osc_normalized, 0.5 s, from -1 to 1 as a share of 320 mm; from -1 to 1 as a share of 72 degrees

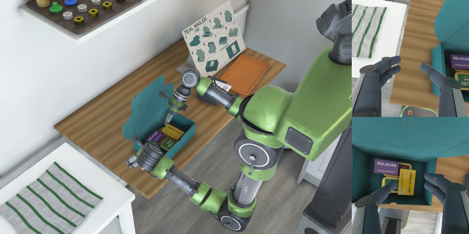R 631 34 1020, 37 -3 -93, 35 -92 17, 56, tips 0 -37 145, 12 37 147, -12 37 146. L 579 280 996, 63 11 -77, 17 -99 0, 40, tips 0 29 146, 12 -28 147, -12 -27 147. Base. Camera -238 852 2221, 50 -49 -71, -70 -71 0

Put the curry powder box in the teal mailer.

[0.023, 0.048, 0.136, -0.185, -0.213, 0.271, 0.05, 0.000, 0.000, 0.000, 0.000, 0.003, 0.000, 0.000, 0.003, 0.000, 0.076, -0.158, -0.011, 0.001, -0.043, 0.002, 0.37, 0.000, 0.000, 0.000, 0.000, 0.000, 0.000, 0.000, 0.000, 0.000, 0.000, 0.000, 0.000]
